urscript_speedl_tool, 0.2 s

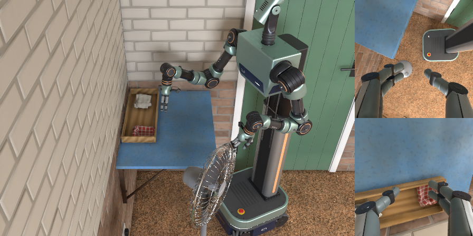R -85 1349 1788, -10 98 -15, -9 -16 -98, 59, tips 0 -39 146, 12 37 147, -12 38 147. L 321 1380 1459, -20 96 19, 93 12 34, 42, tips 0 30 146, 12 -29 146, -12 -29 147. Base. Camera 2322, 0 63 78, 100 1 0

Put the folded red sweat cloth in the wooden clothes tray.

halt
